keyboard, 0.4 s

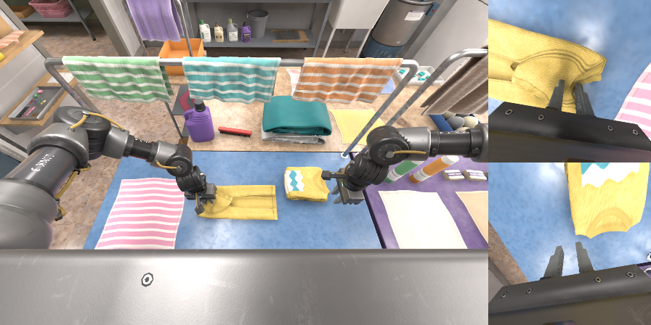R 340 645 253, 1 100 0, 1 0 100, 24. L -153 750 277, 12 99 0, -99 12 1, 21. Base. Head 0 58. Camera 1626, 0 85 53, 100 0 0

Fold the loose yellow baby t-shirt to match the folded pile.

L> a1 l2 x13
